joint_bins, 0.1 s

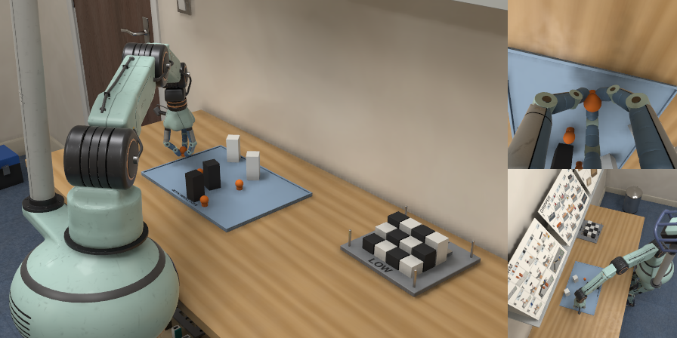R joints -48 71 45 -6 57 65, 471 524 50, 7 4 -100, 97 -25 6, 11, tips 0 -13 145, 12 7 144, -13 7 145. Torso joints 315. Base. Camera -468 -1102 897, 54 72 -44, 79 -61 -3

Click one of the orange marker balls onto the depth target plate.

131 115 145 128 123 125 45 128 128 128 128 128 128 128 128 128 128 128 128 128
